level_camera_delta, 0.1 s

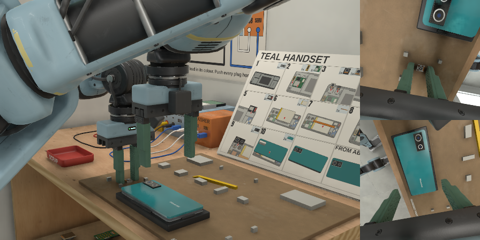R -20 209 697, 0 100 0, 81 0 59, 80. L -111 302 852, 0 100 -1, -80 -1 -60, 24. Base. Camera 1122, 0 21 98, 100 0 0

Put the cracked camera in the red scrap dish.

R500500500 L500502500500500500485 B500500500
